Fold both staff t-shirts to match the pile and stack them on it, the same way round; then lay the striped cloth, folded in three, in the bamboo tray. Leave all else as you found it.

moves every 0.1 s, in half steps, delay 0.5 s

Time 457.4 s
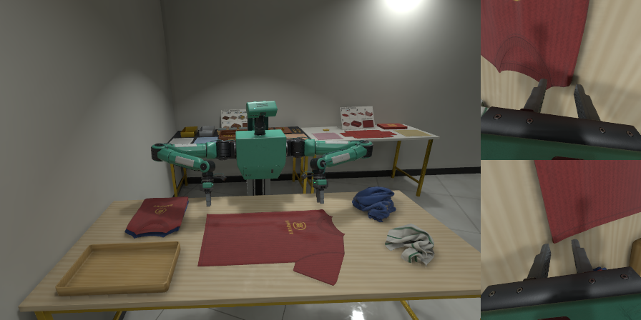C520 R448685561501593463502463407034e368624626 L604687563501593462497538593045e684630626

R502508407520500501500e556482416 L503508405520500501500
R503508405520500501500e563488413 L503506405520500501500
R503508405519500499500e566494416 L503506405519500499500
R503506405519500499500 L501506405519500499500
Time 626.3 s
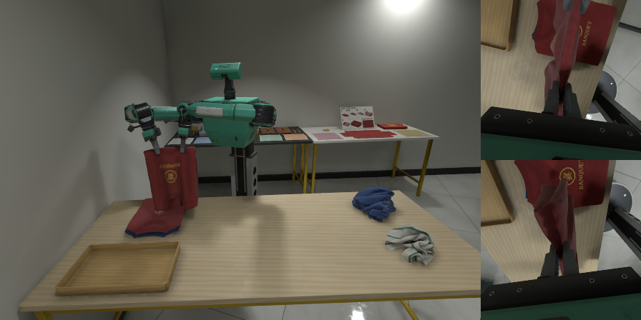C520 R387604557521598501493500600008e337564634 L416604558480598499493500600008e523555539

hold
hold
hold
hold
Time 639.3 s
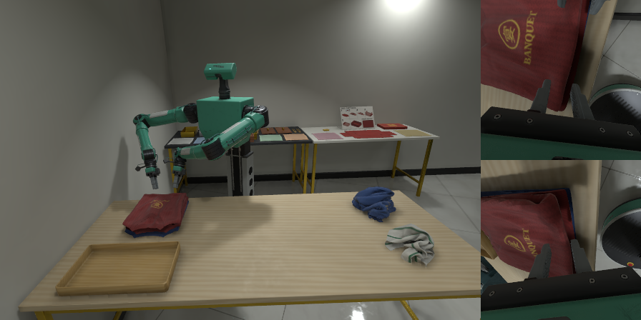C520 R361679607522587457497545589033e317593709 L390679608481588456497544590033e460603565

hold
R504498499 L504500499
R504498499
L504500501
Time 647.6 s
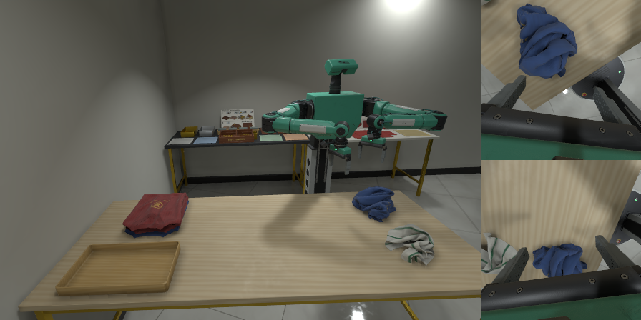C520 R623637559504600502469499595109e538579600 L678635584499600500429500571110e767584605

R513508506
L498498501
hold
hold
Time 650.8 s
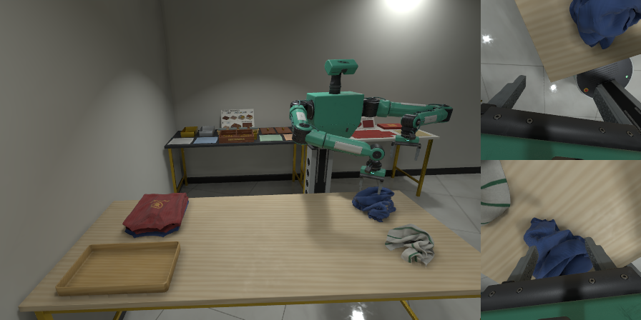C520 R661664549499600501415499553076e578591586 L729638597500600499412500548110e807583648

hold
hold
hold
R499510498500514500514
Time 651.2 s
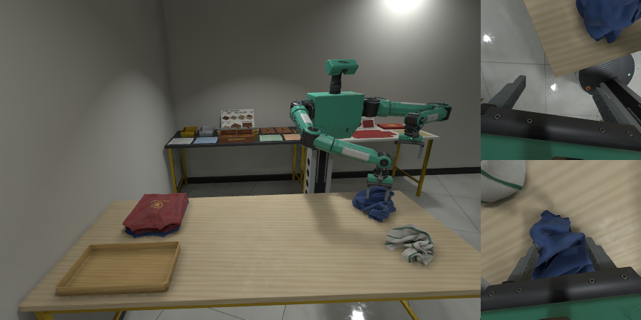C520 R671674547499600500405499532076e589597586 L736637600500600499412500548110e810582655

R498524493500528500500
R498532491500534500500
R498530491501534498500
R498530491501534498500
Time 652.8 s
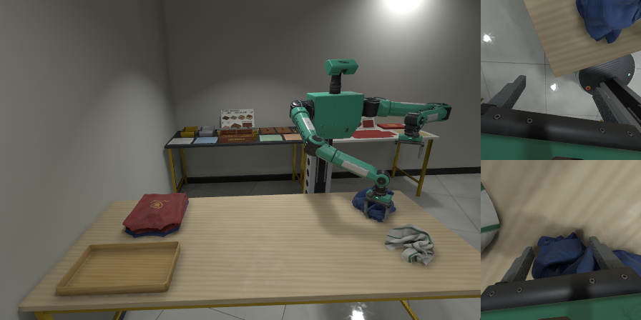C520 R671698543500600500429500570090e596610590 L736636600500600499412500548110e810582655

R498498501
hold
hold
hold
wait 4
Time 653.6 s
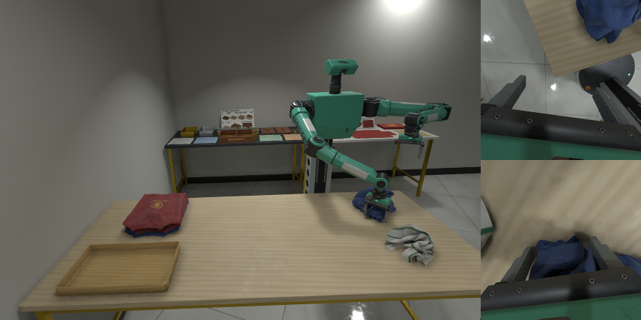C520 R671701543500600500429500570090e598612591 L736636600500600499412500548110e810582655

hold
R493498496500500500460
R489500493500500500460
R491500494500500500460
R496498499498500499490
R497498503498500499490
R497498503500500500490
R498498501500500500490
R499498502500500500490
R499498502500500500490
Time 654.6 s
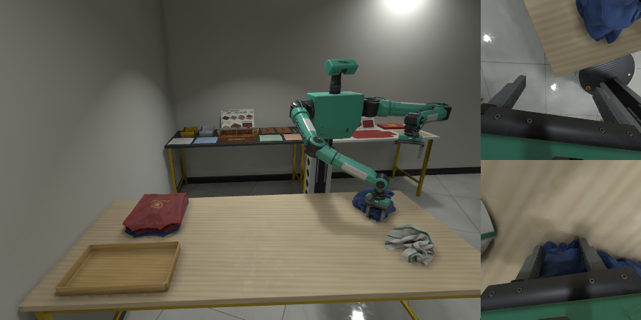C520 R670701541500600500429499570050e598612591 L736636600500600499412500548110e810582655

R498498501500500500490
R497498503500500500490
R497498503500500500490
R499498502500500500490
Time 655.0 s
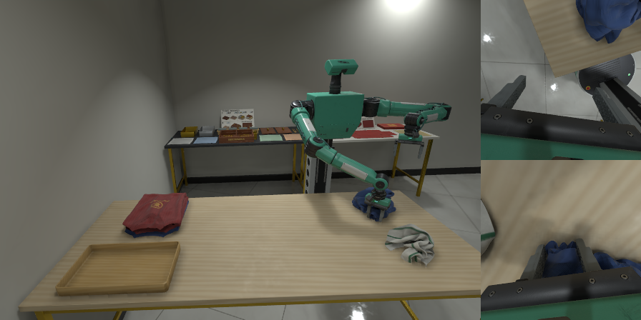C520 R669701541500600500429500570046e598612591 L736636600500600499412500548110e810582655

R498498501500500500490
R498498501500500500491
R498498501500500500494
R499498502498500499495
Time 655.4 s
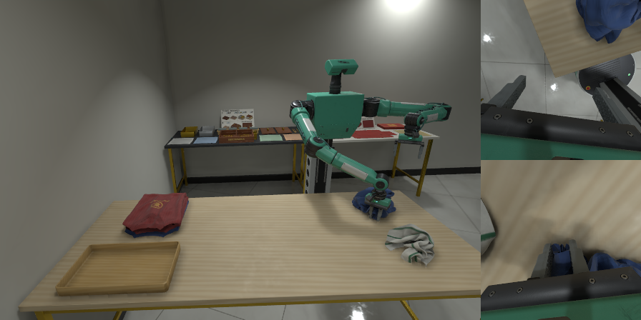C520 R670701541499600500429500570027e598612591 L736636600500600499412500548110e810582655

hold
hold
hold
R491460502
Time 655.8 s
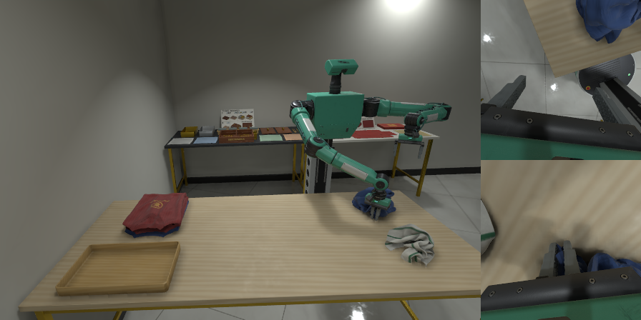C520 R669701541499600500429499570010e598612591 L736636600500600499412500548110e810582655

R485422500
R480400497501500498500
R477404500
R471406499500496500500
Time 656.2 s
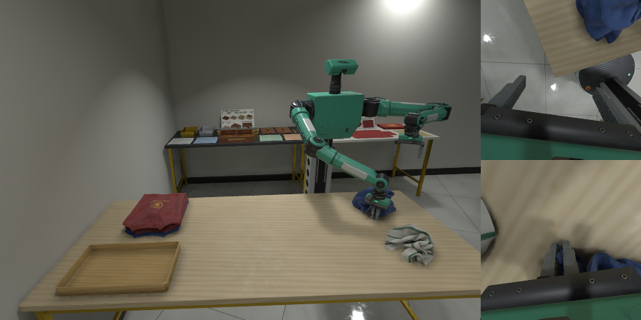C520 R670701541499600500429500570008e598612591 L736636600500600499412500548110e810582655

R465408499496490501500
R459412499496488501500
R454412500494486500500e449448497
R452414500494486500500e453446498
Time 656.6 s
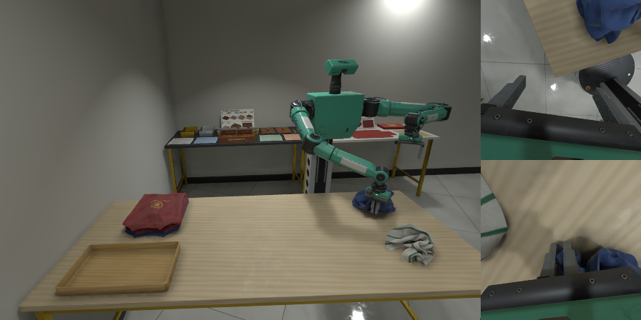C520 R668691541499600499429500570008e592606588 L736636600500600500412500548110e810582655

R451414499493486502500
R451416499493486502500
R452414500494484500500
R452414502494484500500
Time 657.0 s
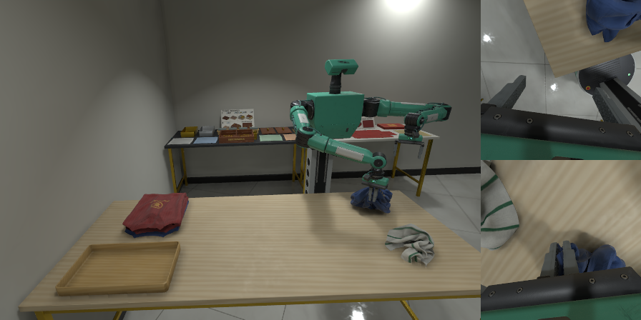C520 R661670540499600497425501566008e581595587 L736636600500600500412500548110e810582655

R450414501494484500500
R451414499494486500500
R451414499493486502500
R454414500493486502500
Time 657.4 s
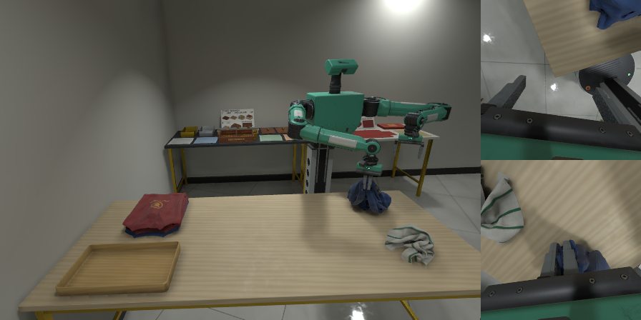C520 R651653540499600492419504558008e570584587 L736636600500600500412500548110e810582655

R456414503493484502500
R458412503491484502500
R460412504488484505500
R464410505484484506500e471452521
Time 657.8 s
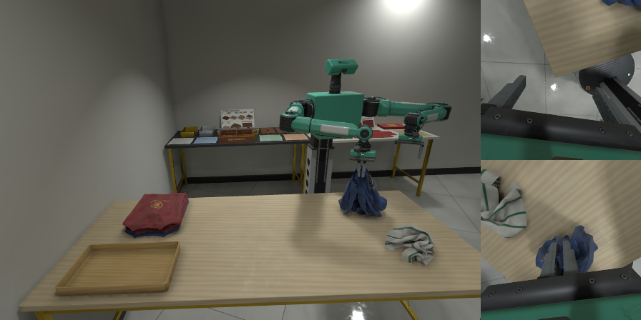C520 R641635539500599487413506549008e559575590 L736636600500600499412500548110e810582655

R463408507482484506500
R467406508484484506500
R467406508483484508500
R467408508483484508500
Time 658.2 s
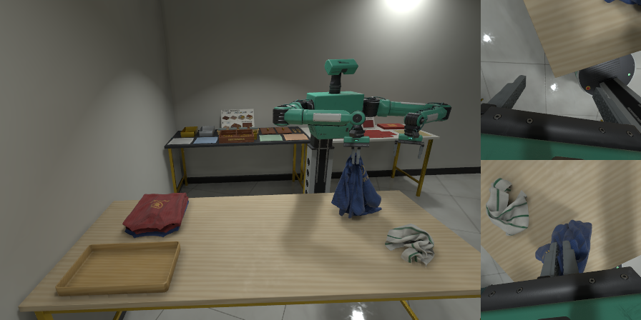C520 R633620539500598482408507540008e550567594 L736636600500600500412500548110e810582655

R467408508482482506500
R467406508482482506500
R467404508482484506500
R467406508484484506500e480466528
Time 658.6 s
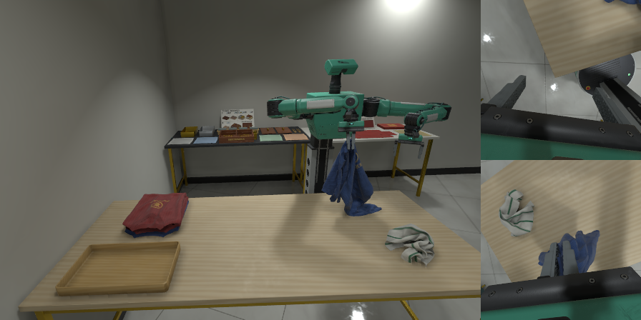C520 R625599540499595469404507527008e544557599 L736636600500600500412500548110e810582655

R467408508484484506500e480468528
R467406508481484507500e480470528
R471412509484484506500
R480442507489490503500
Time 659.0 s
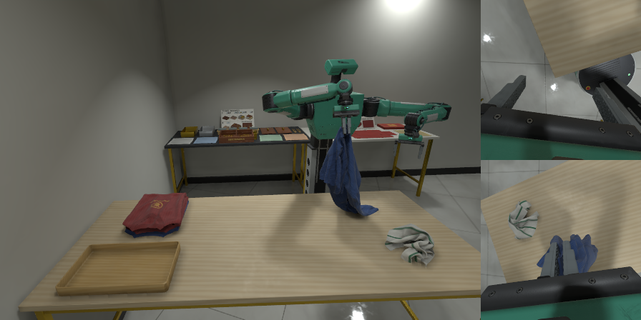C520 R619580541499590457401505514008e538550605 L736636600500600500412500548110e810582655

R491478504496496501500
hold
hold
hold
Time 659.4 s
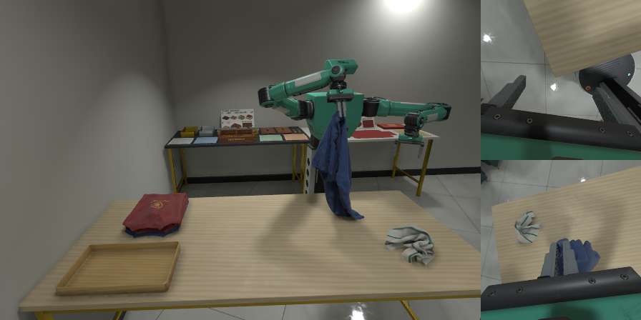C520 R613563541500585448400502504008e533543611 L736636600500600499412500548110e810582655

L499498504
hold
hold
hold
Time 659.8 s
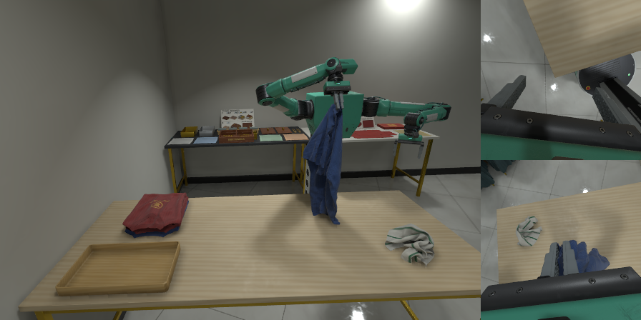C520 R609554542502582442400500497008e531542613 L735636600500600499412500548110e810582655

hold
R499498504
hold
hold
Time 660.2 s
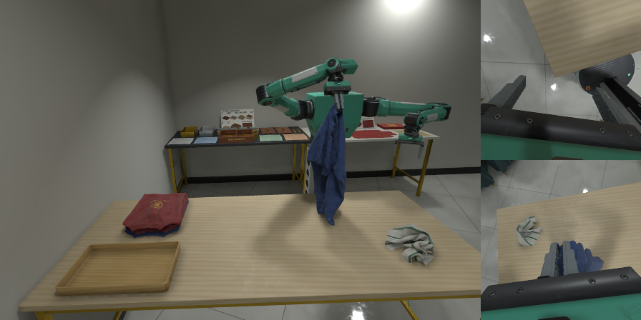C520 R610554542501582442400500498008e531542613 L735636600500600499412500548110e810582655

hold
hold
hold
hold
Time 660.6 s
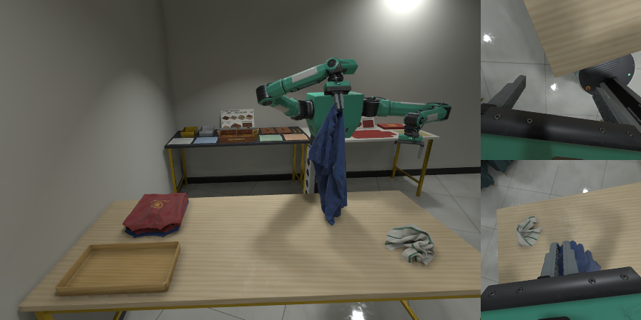C520 R610554542501582442400500498008e531542613 L736636600500600500412500548110e810582655

hold
hold
hold
hold
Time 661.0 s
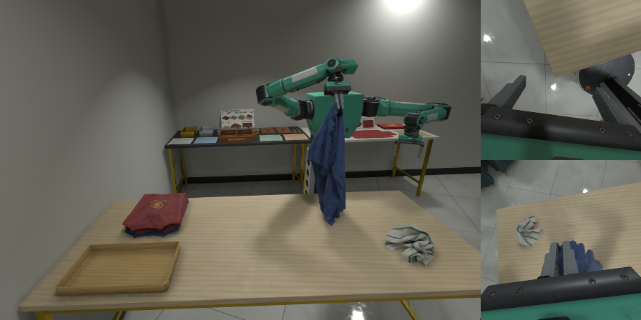C520 R610554542501582442400500498008e531542613 L735636600500600499412500548110e810582655

hold
hold
hold
hold
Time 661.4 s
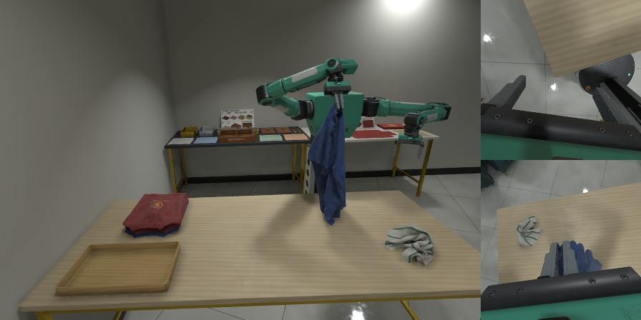C520 R610554542501582442400500498008e531542613 L736636600500600499412500548110e810582655

hold
hold
hold
hold
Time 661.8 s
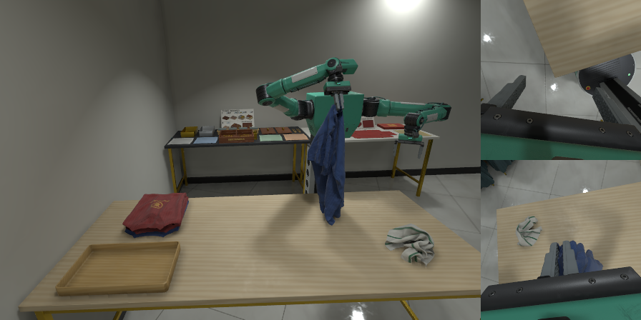C520 R610554542501582442400500498008e531542613 L736636600500600499412500548110e810582655

hold
hold
hold
hold
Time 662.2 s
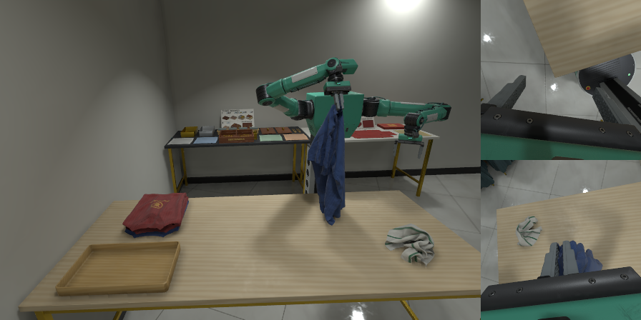C520 R610554542501582442400500498008e531542613 L736636600500600499412500548110e810582655

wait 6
R499492504 L499492502
R499482504e502484499 L499482502e499484496
R499468504e502468499 L499470502e499468496
R499456504e502458499 L499458504e499458496
R497448503e505456497 L499448504e499458496
R497448503e505456495 L499448504e497458495
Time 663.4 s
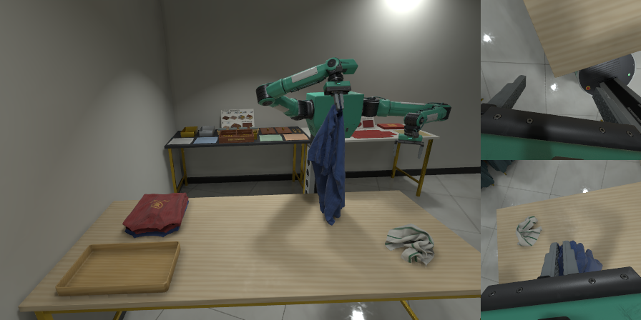C520 R610554542501582442400500498008e531542613 L736636600500600499412500548110e810582655

R499450504e503456497 L498452501e497456495
R499452502e505456497 L498452501e497454495
R499458502e503460497 L499458502e499460496
R499456504e503460497 L499456502e499460498
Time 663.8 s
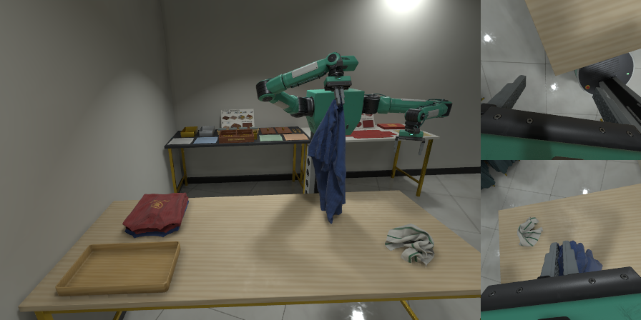C520 R610548542501582442400500498008e531536613 L736631600500600499412500548110e810576655

R499456504e503458497 L499456502e499458496
R499454504e503458497 L499456502e499458496
R497456503e503458497 L499458504e499460496
R497456503e503458497 L499456502e499458496
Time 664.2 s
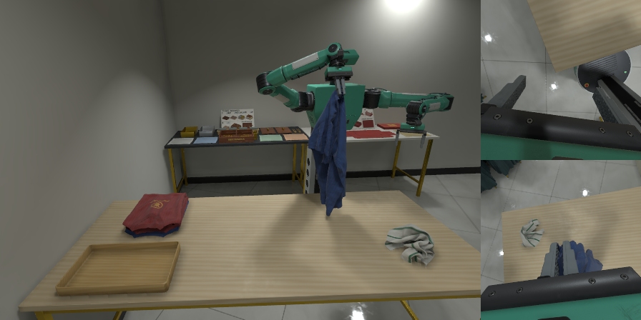C520 R610537542501582443400500498008e532526613 L735619600500600499412500548110e810567655

R499454504e503458497 L499454502e499456496
R499454504e503458497 L498454501e499458496
R499454504e503456497 L497454503e497458495
R499454504e503456497 L499454504e499456496
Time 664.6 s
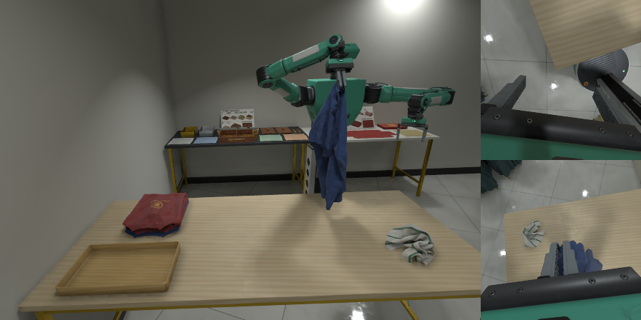C520 R610529542501582443400500498008e532518613 L736612600500600500412500548110e810558655

R499458504e503458497 L499458504e499456498
R499468504e501464498 L499468502e499462496
R497480503e501476498 L499480502e497476495
hold
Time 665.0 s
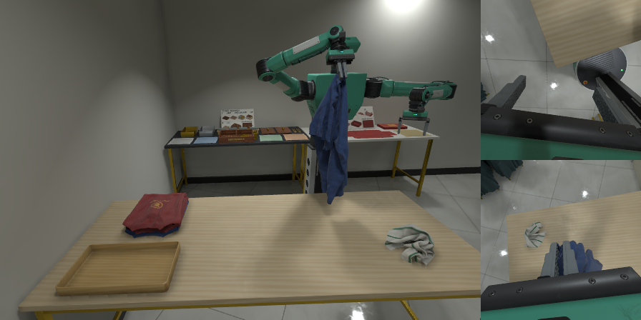C520 R610519542501582443400500498008e532509613 L735602600500600499412500548110e810549655

hold
hold
hold
L499498504
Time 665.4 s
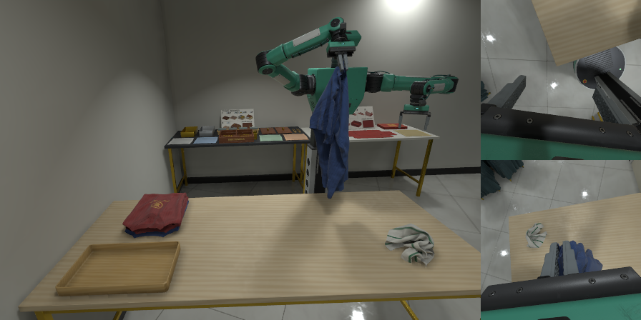C520 R610512542501582443400500498008e531500613 L736594600500600499412500548110e810540655

hold
hold
hold
hold
hold
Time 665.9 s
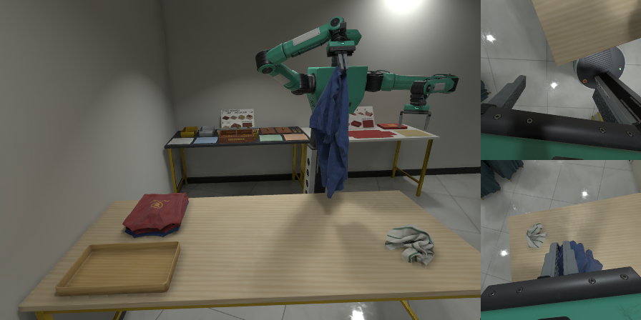C520 R609512542501582443400500498008e531499613 L736594600500600500412500548110e810539655

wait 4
R501498504
R503498505 B500499500
R503498503 B500498500
R503496503 B500497500
R505498505 B500496500
R507498506 B501496500
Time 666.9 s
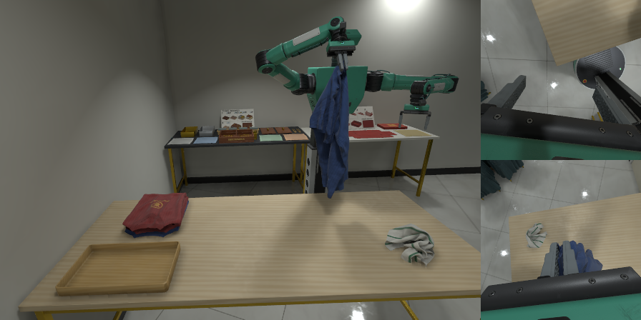C520 R609511542501582442400500498008e531499613 L736594600500600499412500548110e810539655

R507498504 B501495500
R510496503 B501494499
R511498505 B500493499
R512498507 B501493499
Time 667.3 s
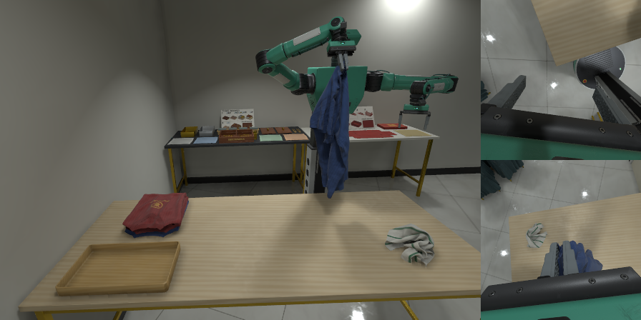C520 R610511542501582443400500498008e531499613 L735594600500600499412500548110e810539655

R514498508 B501493500
R517496507 B501492500
R517498505 B500491500
R519496505 B501490499
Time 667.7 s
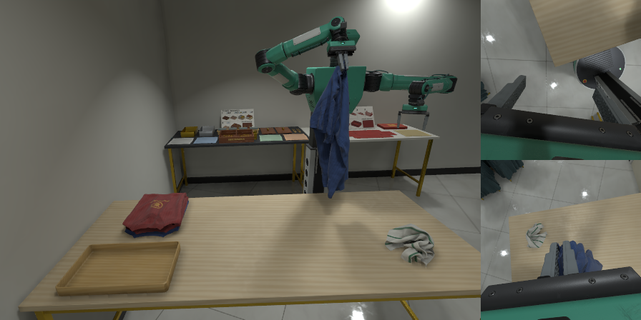C520 R610511542501582443400500498008e530498612 L732594599500600500412500548110e807539655

R519498507 B501489499
R519498507500498500500 B501489499
R519498505 B501488499
R523496506 B501488499
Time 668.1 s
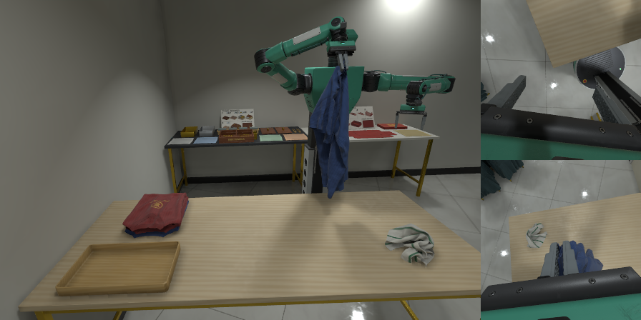C520 R610511542501582442400500498008e529497610 L729594599500600499412500548110e804539654

R525498507 B501487500
R527498507 B501487500
R527498507 B502486499
R527496507 B502486499
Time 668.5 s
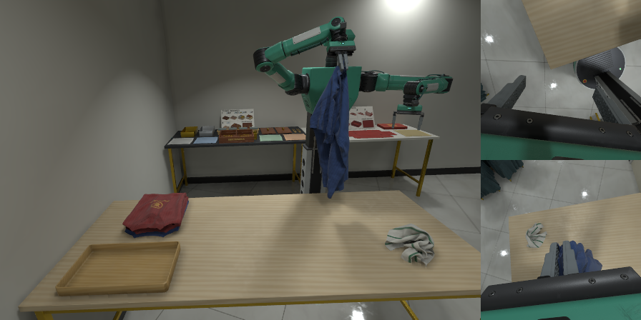C520 R610512542501582442400500498008e528496608 L725594598500600499413500549110e800539653

R527498507 B502485499
R529498508 B501485499
R531498508 B501484499
R531496508 B501484499
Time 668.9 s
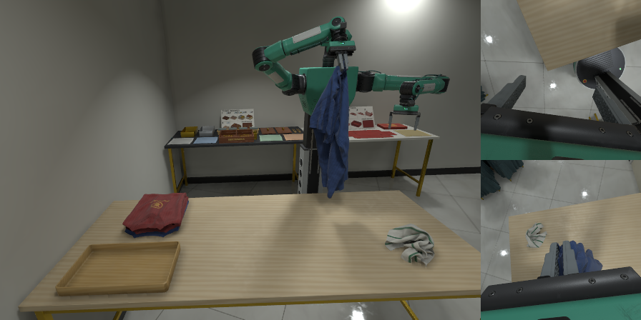C520 R610511542501582443400500497008e526495605 L719594597500600499413500549110e795539652

R531496508 B502484499
R531498508 B502483499
R533498507 B502483499
R533498507500498500500 B502483499
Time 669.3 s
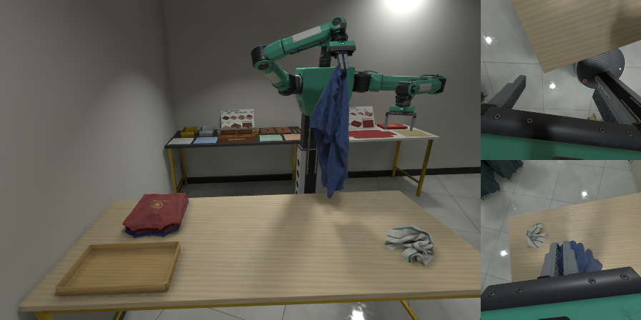C520 R610512542501582443400500498008e525494603 L713594596500600500413500549110e788539650

R533498509 B502483499
R533498509e531488492 B501482499
R535496509 B501482499
R534496511 B502482499
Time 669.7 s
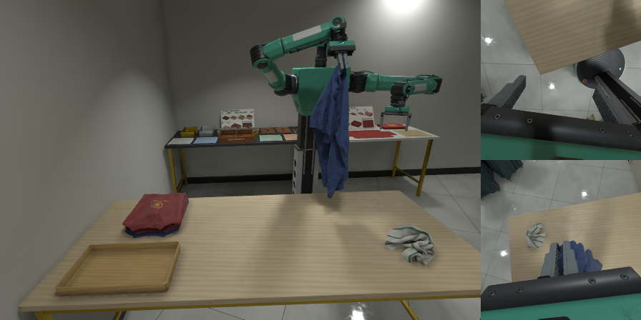C520 R609511542501582442400500498008e523492600 L706594595500600499413500549110e782539649

R535498509 B502482499
R536498505 B502481499
R534498505 B502481499
R533496509 B502481499
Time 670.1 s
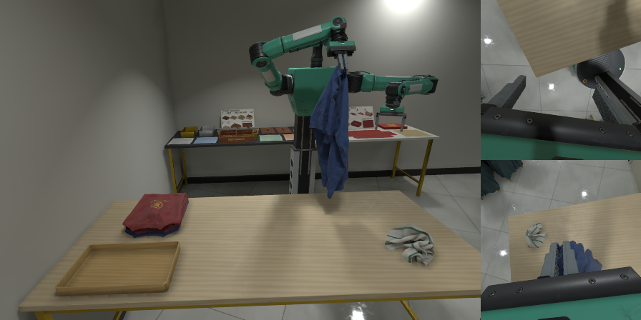C520 R609512542501582443400500498008e522491597 L699594593500600500413500549110e774539648

R532496511 B501482498
R536496512500498500500 B501482499
R535498509 B502482499
R537498508 B502482499
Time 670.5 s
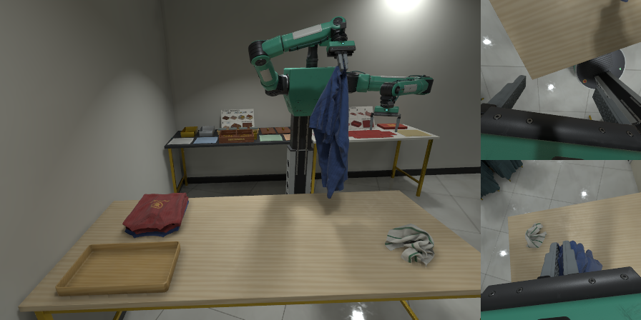C520 R609512542501582443400500498008e521489595 L691594592500600499413500550110e766539646

R534498505 B502482499
R531498506 B502482499
R533498509 B502482499
R531498508 B501483499
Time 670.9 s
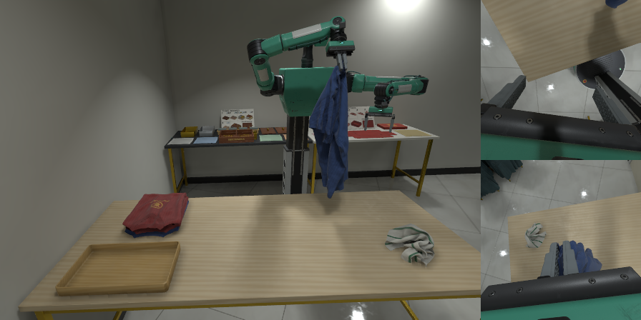C520 R609511542501582443400500498008e520487593 L682594591500600499413500550110e759539645

R532498511 B501483499
R534496511 B502483499
R533496509 B502483499
R529498506 B502484499
